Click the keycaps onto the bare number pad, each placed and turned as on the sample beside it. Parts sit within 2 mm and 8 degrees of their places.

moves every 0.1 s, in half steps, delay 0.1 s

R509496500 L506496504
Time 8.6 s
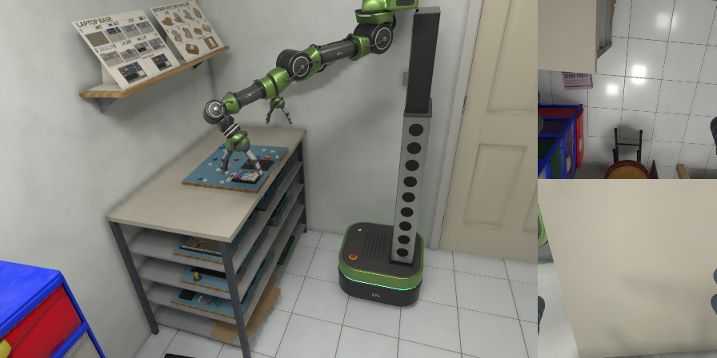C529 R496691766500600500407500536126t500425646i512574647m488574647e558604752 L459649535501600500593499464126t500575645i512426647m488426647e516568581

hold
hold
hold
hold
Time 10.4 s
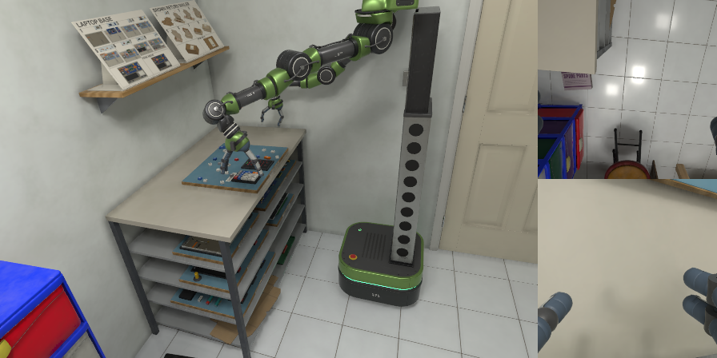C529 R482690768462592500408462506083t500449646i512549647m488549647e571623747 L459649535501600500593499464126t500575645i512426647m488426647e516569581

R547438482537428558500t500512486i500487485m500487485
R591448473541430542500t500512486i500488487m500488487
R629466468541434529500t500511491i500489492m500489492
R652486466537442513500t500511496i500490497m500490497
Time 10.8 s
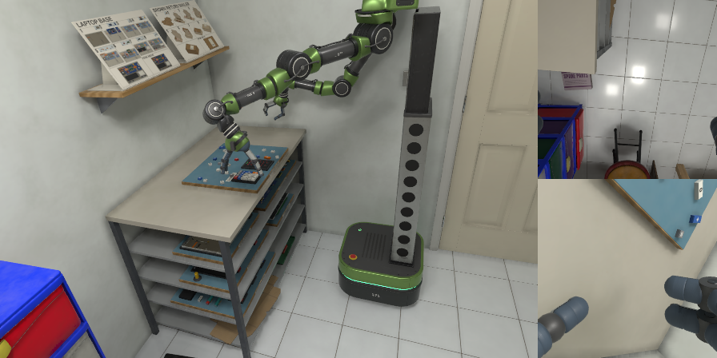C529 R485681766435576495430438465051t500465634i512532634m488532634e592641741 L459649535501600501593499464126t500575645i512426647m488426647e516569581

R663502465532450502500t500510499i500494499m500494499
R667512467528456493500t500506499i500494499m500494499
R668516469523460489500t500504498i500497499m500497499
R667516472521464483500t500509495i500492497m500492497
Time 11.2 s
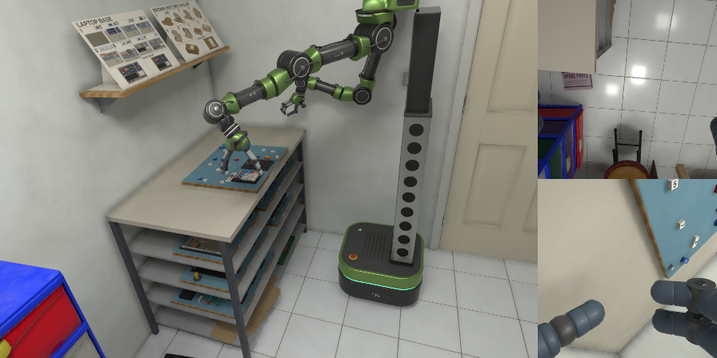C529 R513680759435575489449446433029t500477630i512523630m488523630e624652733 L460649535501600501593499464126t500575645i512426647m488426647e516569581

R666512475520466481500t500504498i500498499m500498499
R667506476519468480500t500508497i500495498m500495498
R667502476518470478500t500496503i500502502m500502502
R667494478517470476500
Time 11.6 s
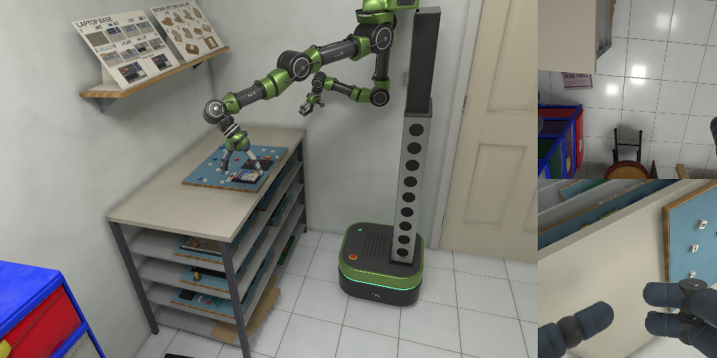C529 R535682755444582487458458420019t500483626i512519629m488519629e640653729 L460649535501600500593499464126t500575645i512426647m488426647e516569581

R668488480516472474500
R654482483514474478500
R630482488511478481500
R592484493509484487500
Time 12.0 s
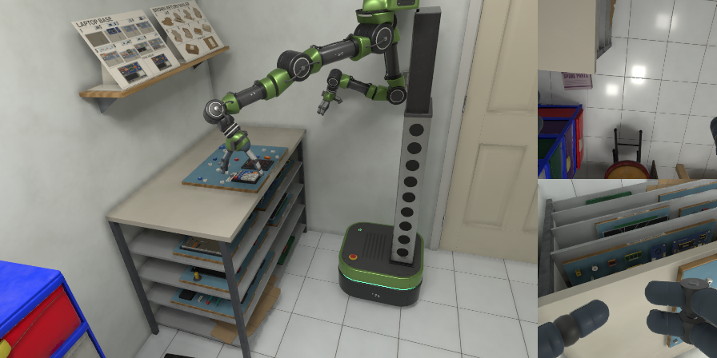C529 R562681751457589487466470411025t500478629i512520631m488520631e661650724 L460649535501600500593499464126t500575645i512426647m488426647e516569581

R552490497
hold
R509500500
R503500501499500498500
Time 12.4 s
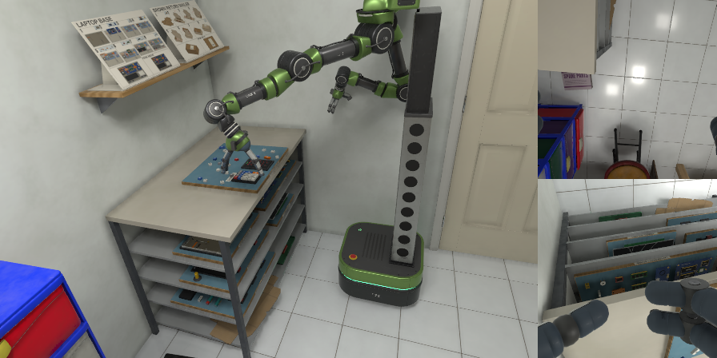C529 R573679750463592487471476407025t500478629i512521631m488521631e670647722 L460649535501600500593499464126t500575645i512426647m488426647e516569581

hold
hold
hold
B501501503
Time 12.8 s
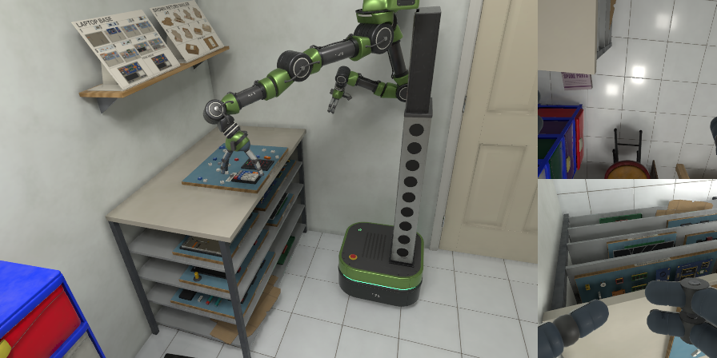C529 R573679750464592487471476407025t500478629i512521631m488521631e669648722 L460649535501600500593499464126t500575645i512426647m488426647e516569581

B505503509
B511507519
R500500500 B516511529
B521515538
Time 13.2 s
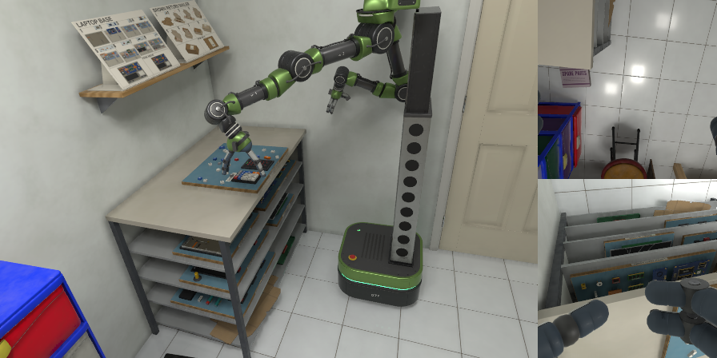C529 R570679748464592486473476407025t500478629i512521631m488521631e665648723 L462648530501600500594500466126t500575645i512426647m488426647e516570578

B526518546
B530521554
B533524562
B536527568
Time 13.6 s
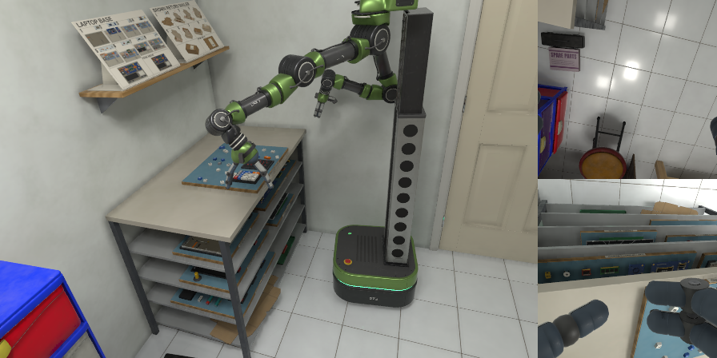C529 R544679733467592481488476404025t500478629i512521631m488521631e639648722 L470649501501600500598499481126t500575645i512426647m488426647e518570553

B539529574
B541531578
B543533581
B544534583
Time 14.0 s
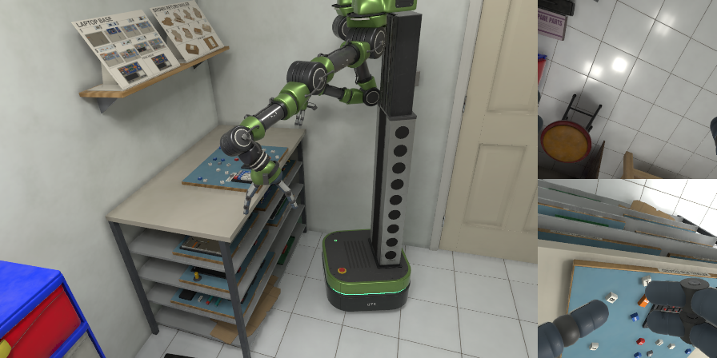C529 R517679709471592475506476403025t500478629i512521631m488521631e616648717 L489648468501600501600499500126t500575645i512426647m488426647e524570531

B545534584
B544533584
B544533583
B542532580
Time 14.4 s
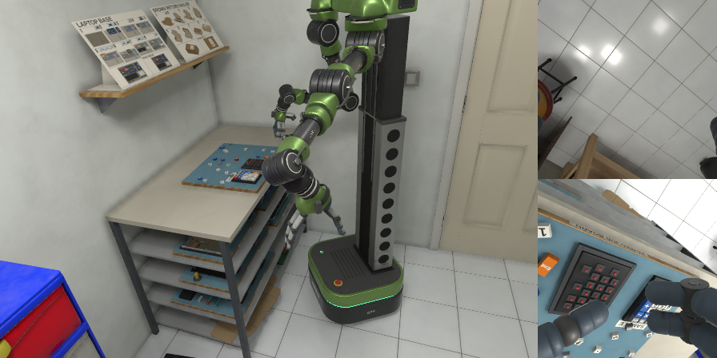C529 R489679671478592469529476408025t500478629i512521631m488521631e583648703 L520649429501600501597499524126t500575645i512426647m488426647e540569500

B540530576
B538528571
B535526566
B532523559
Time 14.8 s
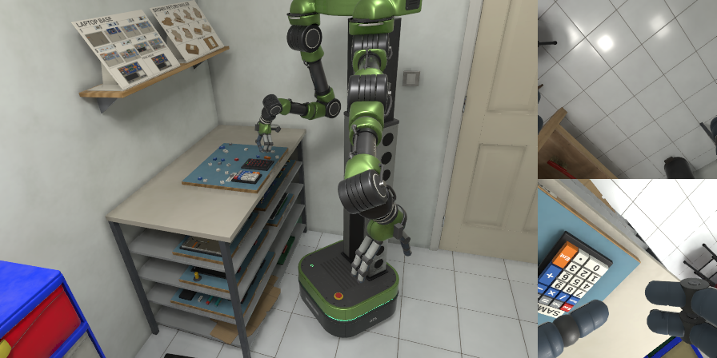C529 R472679631486592465549476416025t500478629i512521631m488521631e557647684 L557649403500600501589499545126t500575645i512426647m488426647e560569476

B527519551
B523516543
B519513535
B514509525
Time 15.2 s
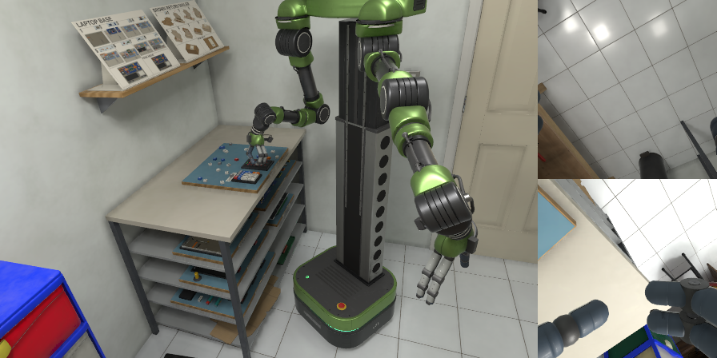C529 R466679602491592463562476425025t500478629i512521631m488521631e542647667 L585649389500600501581499558126t500575645i512426647m488426647e577569462

B508505515
B503502506
hold
hold
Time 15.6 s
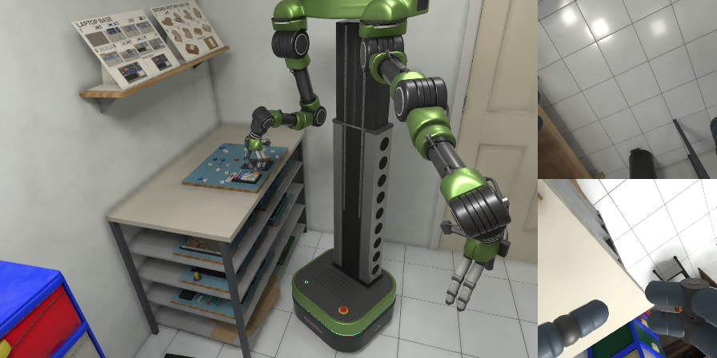C529 R466679592493592462565476428025t500478629i512521631m488521631e538647661 L595649386500600501578499563126t500575645i512426647m488426647e583568458

hold
hold
hold
hold
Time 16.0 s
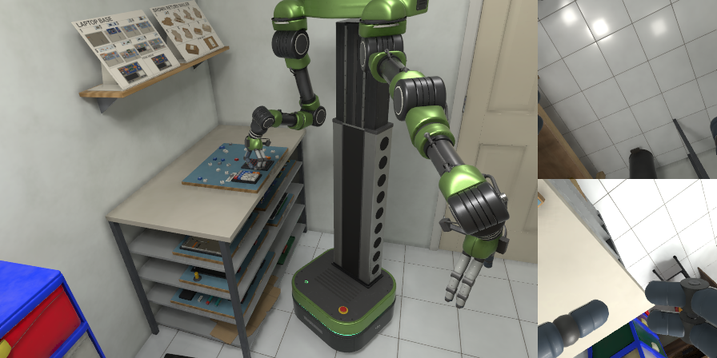C529 R466679593493592462565476428025t500478629i512521631m488521631e538648661 L595648387500600501578499562126t500575645i512426647m488426647e583569458

hold
hold
R501502506
R498518510503502496500
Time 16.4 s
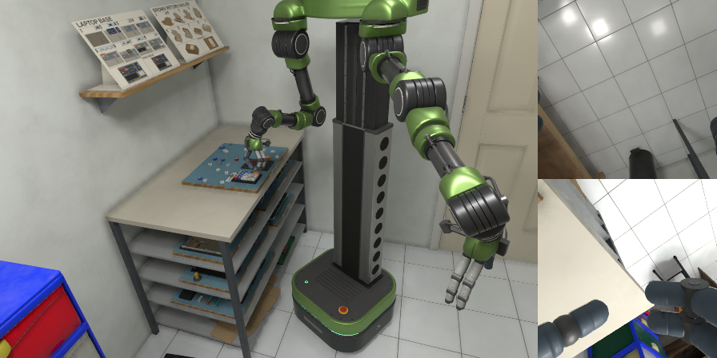C529 R465679592493592462565476428025t500478629i512521631m488521631e538648661 L595649386500600501578499562126t500575645i512426647m488426647e583569458

R494538519507506492500
R484564539514514487500
R474580564521522483500
R456576602526528481500
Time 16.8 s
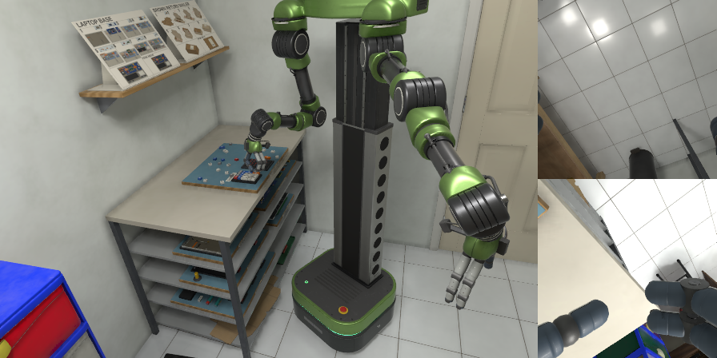C529 R465684594495594465563476426025t500478629i512521631m488521631e538648660 L595649386500600501578499562126t500575645i512426647m488426647e583569458

R445556634530532483500
R441530658529534486500
R448510672527534487500
R463494679525534488500
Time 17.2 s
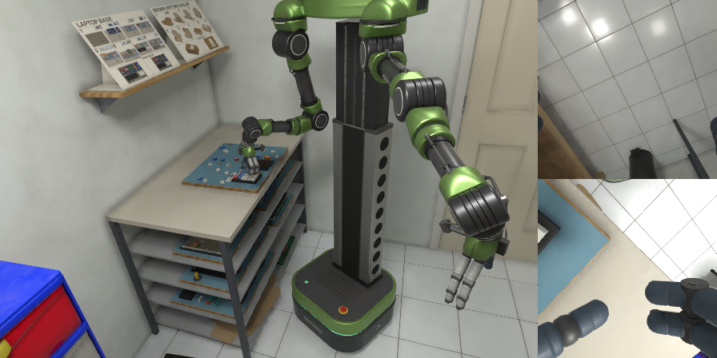C529 R457694613500598479548482414025t500478629i512521631m488521631e540649651 L595649386500600501578499562126t500575645i512426647m488426647e583569458

R478486682524534486500
R498480683523532484500
R516478684523532482500
R537474680522534481500
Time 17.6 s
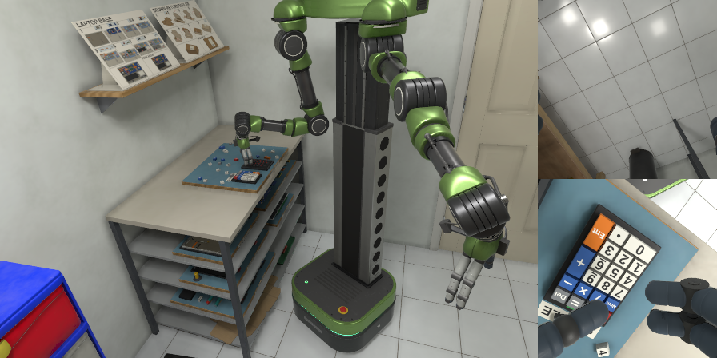C529 R453693641505599491530490405025t500478629i512521631m488521631e539650641 L595649386500600501578499562126t500575645i512426647m488426647e583569458

R551474673521534479500
R558476650516530479500
R556478619512524483500
R540486576507516488500
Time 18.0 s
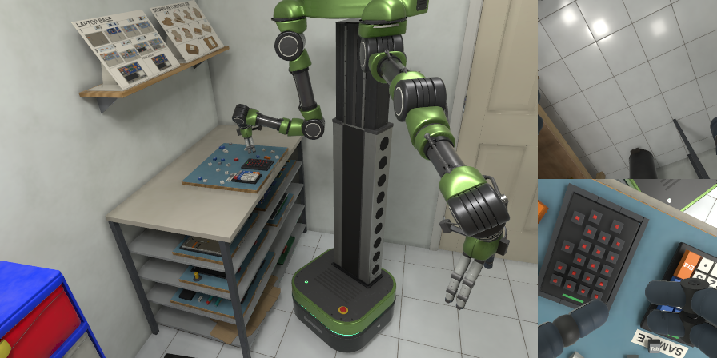C529 R460690667515599498512497401025t500478629i512521631m488521631e535651633 L595649386500600501578499562126t500575645i512426647m488426647e583569458

R522492540505508493500
R509496518
hold
hold
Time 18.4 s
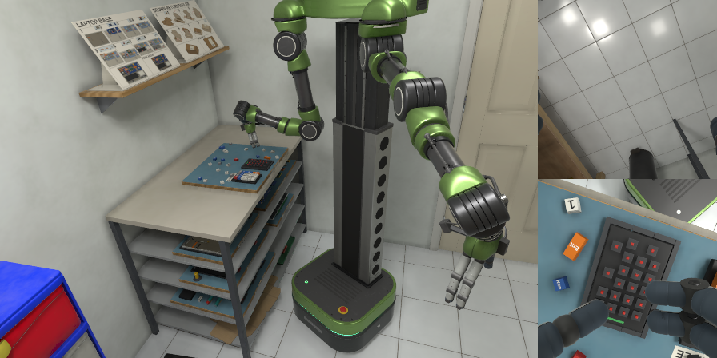C529 R465688677521598500505499400025t500478629i512521631m488521631e533651631 L595649386500600501578499562126t500575645i512426647m488426647e583569458

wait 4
R500500504
hold
hold
hold
R476518519500516504500
R449538536500534509500
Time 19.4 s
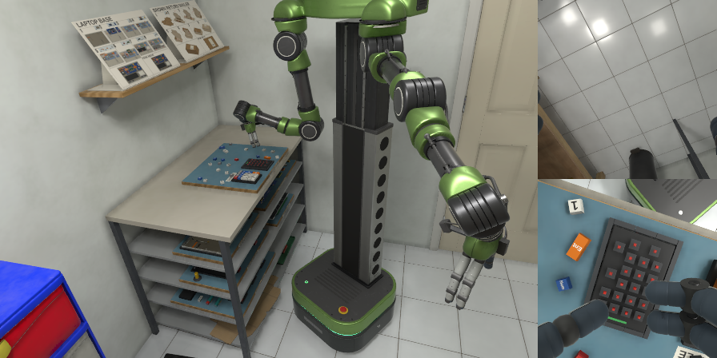C529 R465688677521598501505500400025t500478629i512521631m488521631e533651631 L595649386500600501578499562126t500575645i512426647m488426647e583569458

R415562557501556515500
R392578571503572519500
R377588580506580522500
R375588581509584522500
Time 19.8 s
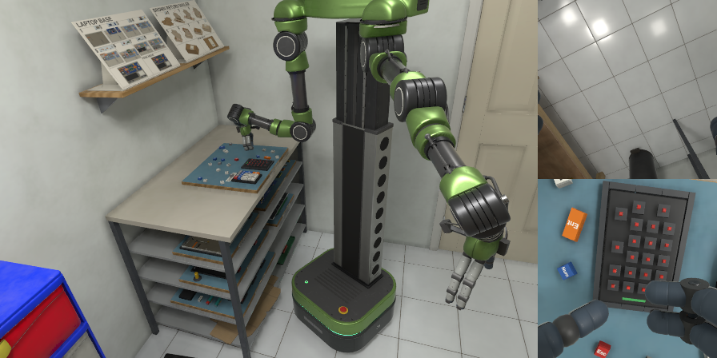C529 R454695684514599497480500402025t500478629i512521631m488521631e521653635 L595649386500600501578499562126t500575645i512426647m488426647e583569458

R391578573510574520500
R412562561510562515500
R445540538507540510500
R470520521
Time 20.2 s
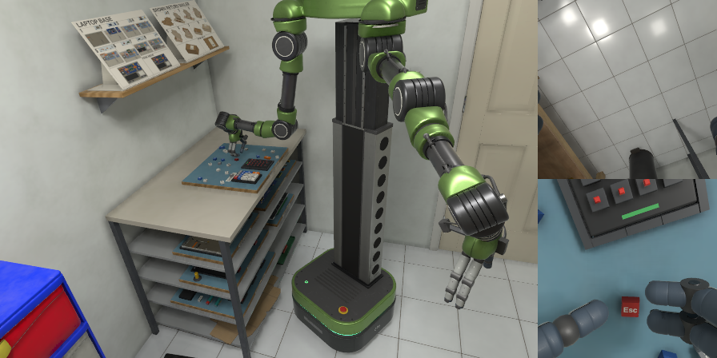C529 R434710696502600498439500420025t500478629i512521631m488521631e499651646 L595648387500600501578499562126t500575645i512426647m488426647e583569458

R490508507502508504500
hold
R501500502
hold
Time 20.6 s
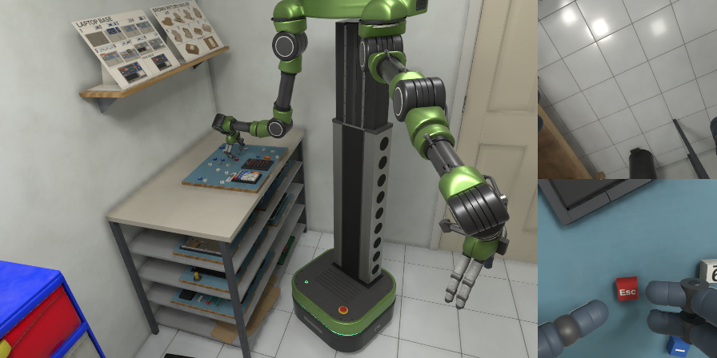C529 R432711698500600500435500424025t500478629i512521631m488521631e498651647 L595649387500600501578499562126t500575645i512426647m488426647e583569458

R501502502
R501512502
R502522499
R502528499
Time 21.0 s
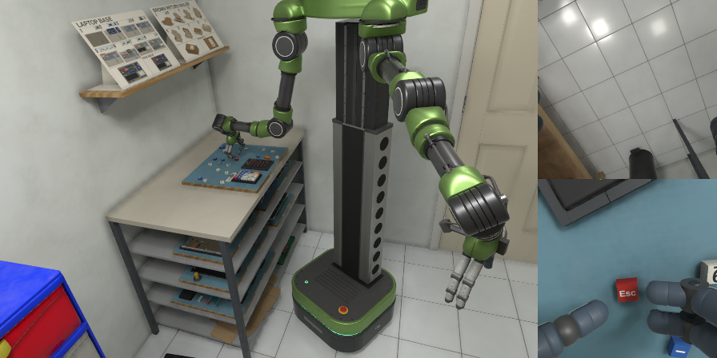C529 R432712698500600500435500424025t500478629i512521631m488521631e498651647 L595649387500600501578499562126t500575645i512426647m488426647e583569458

R501528502t500504500i500496500m500496500
R501522502t500505500i500495500m500495500
R501516502t500505500i500495500m500495500
Rt500505500i500495500m500495500
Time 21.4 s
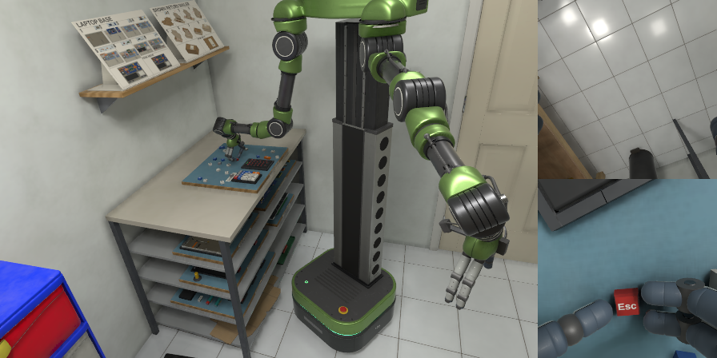C529 R432716697500600500435500424018t500482629i512517631m488517631e498651647 L595649386500600501578499562126t500575645i512426647m488426647e583569458

Rt500501500i500499500m500499500
R501500502t500503499i500498499m500498499
R499496503t500503498i500498499m500498499
R500490504
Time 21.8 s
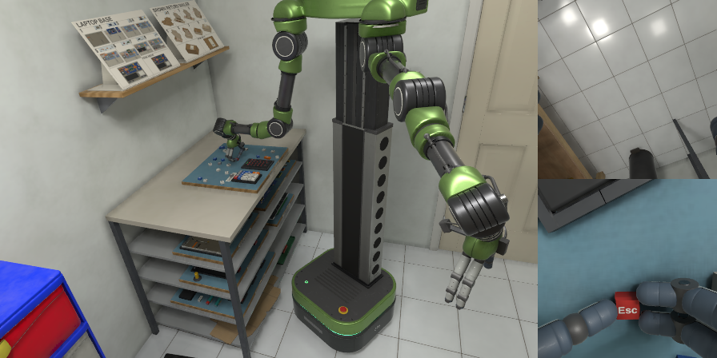C529 R432717697500600500435500424013t500485629i512515630m488515630e498651647 L595649387500600501578499562126t500575645i512426647m488426647e583569458

R500484504501500502500t500502499i500497499m500498499
R503466501507504510500
R505450497511512519500
R511446490516530528500
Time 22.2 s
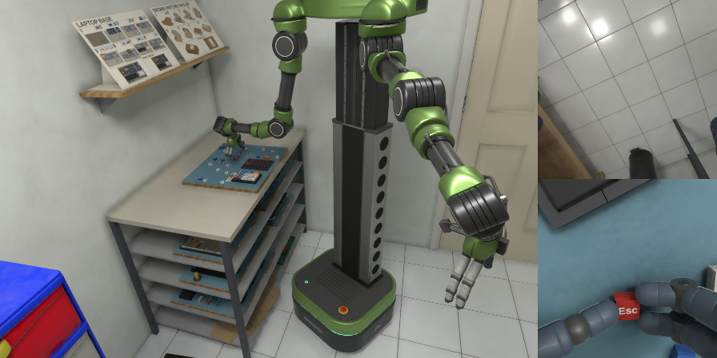C529 R432713697497600502434499425011t500486628i512514631m488514630e498651646 L595648387500600501578499562126t500575645i512426647m488426647e583569458

R519452484514552533500
R523468475508578539500
R526480472500598545500
R529488468492610553500
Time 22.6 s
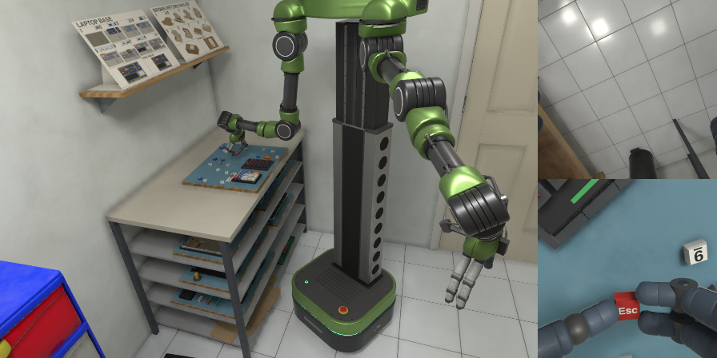C529 R434706695481597512416490447011t500486628i512514631m488514630e507653642 L595649386500600501578499562126t500575645i512426647m488426647e583569458

R532492469486614558500
R533492468479614557500
R533494468471612554500
R531496467461610548500
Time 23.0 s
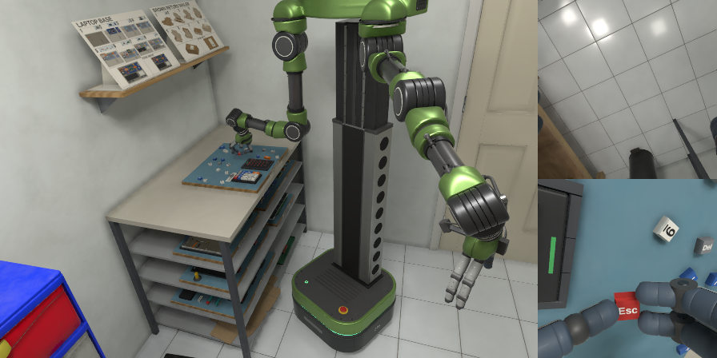C529 R438704689462590523408460505011t500486628i512514631m488514630e517653637 L595649386500600501578499562126t500575645i512426647m488426647e583569458

R529498468452608539500
R527500469445608529500
R525502470439608516500
R525506470437610504500
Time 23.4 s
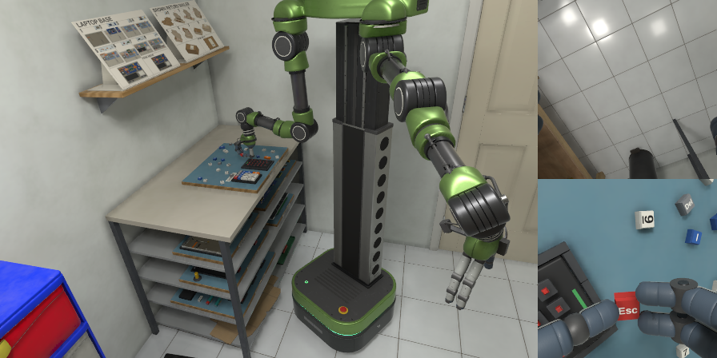C529 R443704684458587526439452563011t500486628i512514631m488514630e525653631 L595649386500600501578499562126t500575645i512426647m488426647e583569458

R525508470436612491500
R525510470437616480500
R524512471440616469500
R519518475450604462500
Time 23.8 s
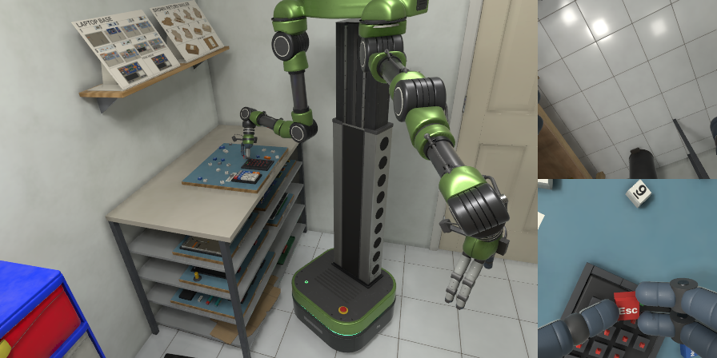C529 R447705678475596516491481598011t500486628i512514631m488514630e524653630 L595649386500600501578499562126t500575645i512426647m488426647e583569458

R514522480461584461500
R509518487474556470500
hold
hold
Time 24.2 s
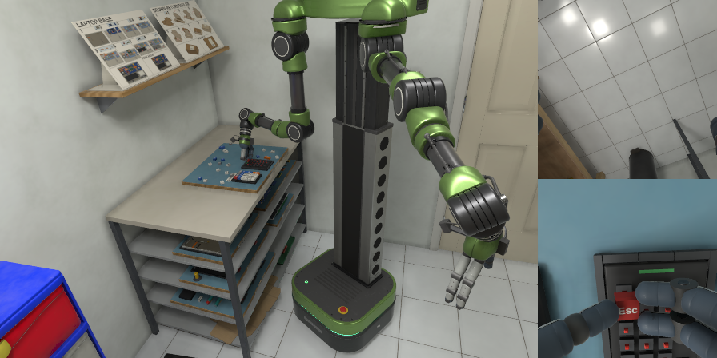C529 R450709675498600501532499595011t500486628i512514631m488514630e521653633 L595649386500600501578499562126t500575645i512426647m488426647e583569458

hold
hold
hold
R499506503500494500500
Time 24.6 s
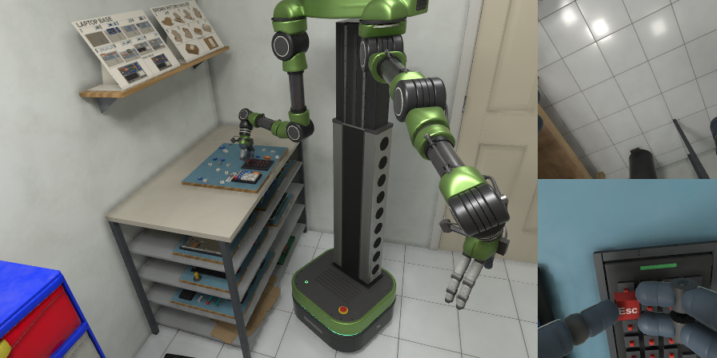C529 R450709674500600500535500594011t500486628i512514631m488514630e520653634 L595649386500600501578499562126t500575645i512426647m488426647e583569458

R499512503500488500500
R499518503
R501522502
R501518502
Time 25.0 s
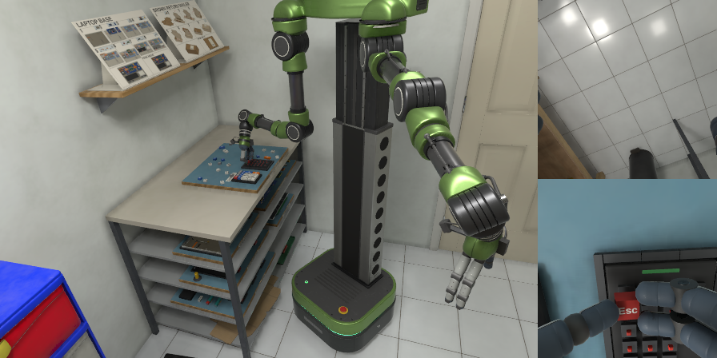C529 R450710674500600500531500595011t500486628i512514631m488514630e519653634 L595649386500600501578499562126t500575645i512426647m488426647e583569458

R501512502t500501500
Rt500501500i500499500m500499500
Rt500499500i500501500m500501500
Rt500498500i500502500m500503500
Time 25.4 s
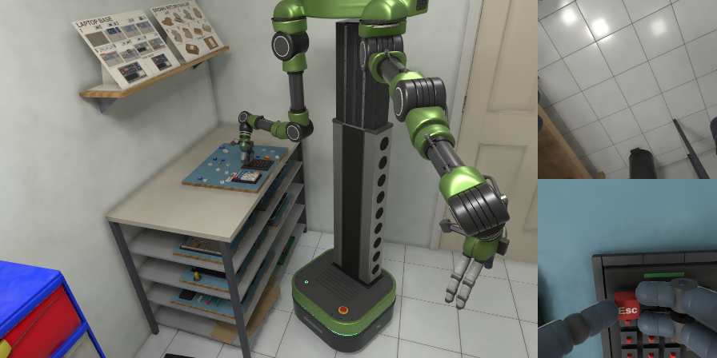C529 R450712674500600500530500595012t500485629i512514631m488514630e519653634 L595649386500600501578499562126t500575645i512426647m488426647e583569458

Rt500496500i500504500m500504500
Rt500495500i500505500m500505500
Rt500495500i500505500m500504500
Rm500503500
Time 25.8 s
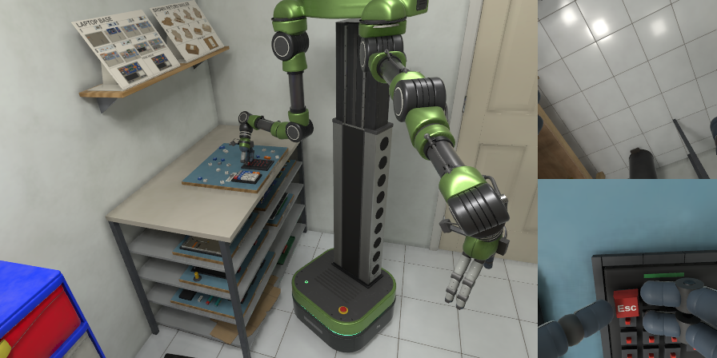C529 R450712674500600500530500595022t500480629i512519631m488519630e519653634 L595649386500600501578499562126t500575645i512426647m488426647e583569458

hold
hold
R502498504m500501500
R503488505505500497500
R504478507512500497500
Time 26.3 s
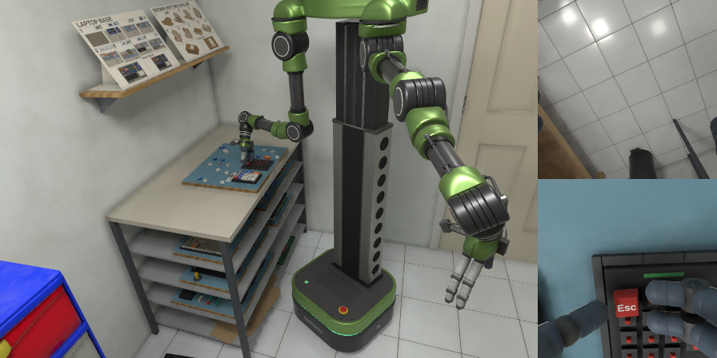C529 R450712674500600500530500595025t500479629i512521631m488521630e519653634 L595649386500600501578499562126t500575645i512426647m488426647e583569458

R507478519520498495500
R510484529523500493500
R507496528
R503506519
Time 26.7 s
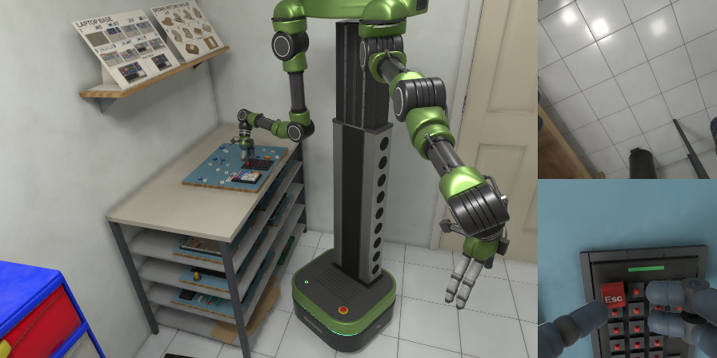C529 R451709677503599510530489595025t500479629i512521631m488521630e521653633 L595649386500600501578499562126t500575645i512426647m488426647e583569458

R501518511504500498500
R501526506
R502530504
R502534504t500498502
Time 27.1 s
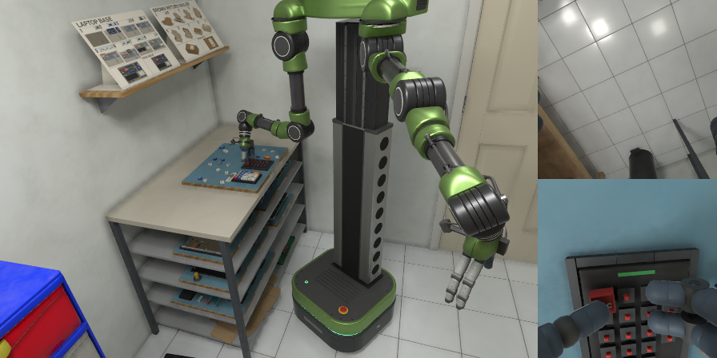C529 R451711678504599513530487595024t500480627i512521631m488521630e520653634 L595649386500600501578499562126t500575645i512426647m488426647e583569458

hold
R503524505t500495505
R504506507t500494507
R502486508t500493508
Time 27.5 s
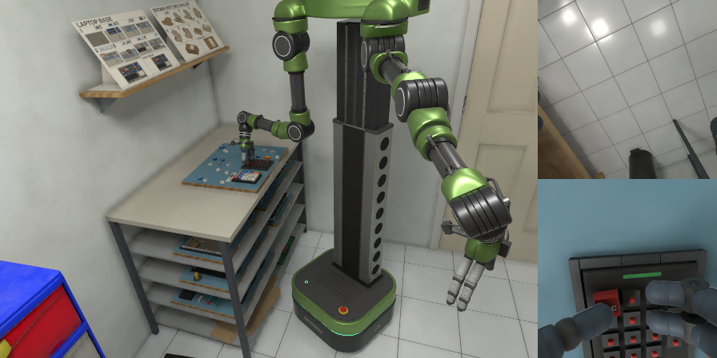C529 R451712678503599512530487595022t500482625i512521631m488521630e520653634 L595649386500600501578499563126t500575645i512426647m488426647e583569458

R498478510502502499500t500492508
R490476512500506500500t500493507
R473482518498514501500t500495504
R451488528496526502500t500499500
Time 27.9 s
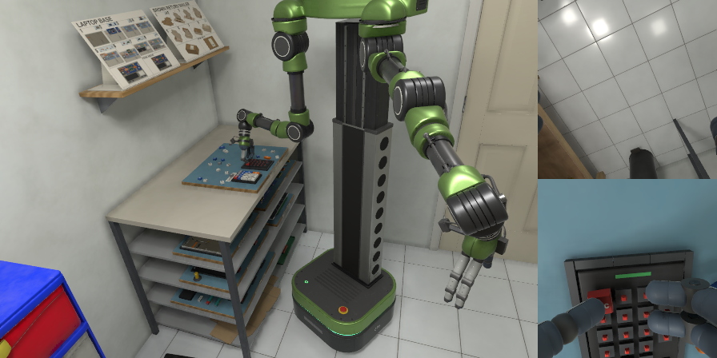C529 R450709679504599512531487594029t500475633i512521631m488521630e520653634 L594648387500600501578499562126t500575645i512426647m488426647e583569458

R427494542493538504500t500503497
R405498556491550504500t500504496
R391500564489556505500
R386500567490558507500
